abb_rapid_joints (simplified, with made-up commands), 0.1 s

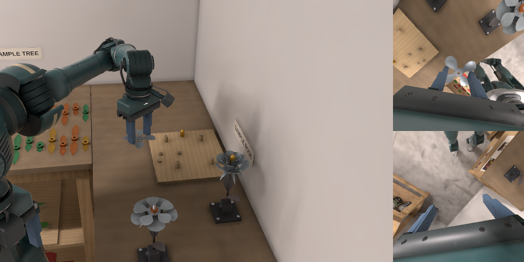R joints 127 41 -99 107 -59 97 -114, 387 -153 1241, 0 0 -100, 0 100 0, 110. L joints 119 89 -94 131 -73 108 33, 288 356 1161, 0 0 -100, -19 -98 0, 46. Torso joints 484. Base. Camera 825 -409 1800, -36 75 -55, 88 47 6
T_ROB_R: MoveAbsJ [126.5,40.9,-98.8,107.1,-59.3,96.7,-114.1], v10, fine, tool0;
T_ROB_R: g_MoveTo 110.0;
T_ROB_L: MoveAbsJ [118.9,89.4,-94.3,130.6,-73.0,108.2,32.9], v10, fine, tool0;
T_ROB_L: g_MoveTo 45.9;
Set_torso [484.2];
Set_base [0.0,0.0,0.0];

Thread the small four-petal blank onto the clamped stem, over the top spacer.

T_ROB_L: MoveAbsJ [116.9,78.1,-94.1,126.3,-71.5,104.0,44.3], v500, fine, tool0;
T_ROB_L: g_MoveTo 41.3;
